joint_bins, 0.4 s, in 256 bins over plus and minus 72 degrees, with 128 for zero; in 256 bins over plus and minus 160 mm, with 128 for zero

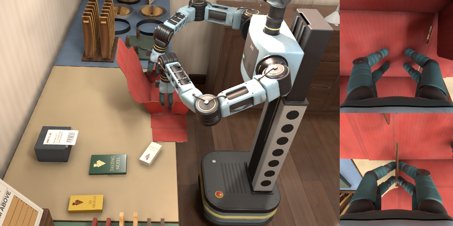R joints 87 35 -89 97 76 -84 -29, 528 -119 889, 22 0 -97, -3 100 -1, 0, tips 18 -6 130, 19 8 131, -19 6 129, -19 -7 131. L joints 69 22 -75 93 71 -97 -20, 464 43 838, 0 0 -100, -5 100 0, 32, tips 18 24 131, 19 -24 131, -19 -24 131, -19 24 131. Torso joints 629. Base. Camera 518 1216 1803, -5 -75 -66, -100 2 5

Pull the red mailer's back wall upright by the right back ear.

123 140 119 160 86 135 156 0 128 128 128 128 128 128 128 128 128 128 128 128 128 128 128 128 128 128 128 81 128 128 128 128 128 127 128 128 128 128 128 128 128 128 128 128
